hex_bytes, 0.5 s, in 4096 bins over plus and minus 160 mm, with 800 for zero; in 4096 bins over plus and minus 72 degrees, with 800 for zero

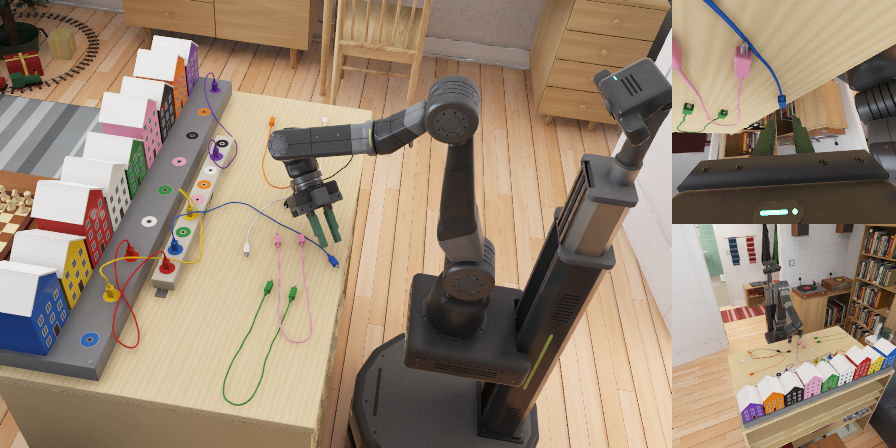R 63 1041 1008, 40 65 -65, 85 0 53, 24. Base. Camera 1962, 5 70 71, 100 -7 0

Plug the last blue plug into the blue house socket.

8057FE81D7FF7F3805C86800800800
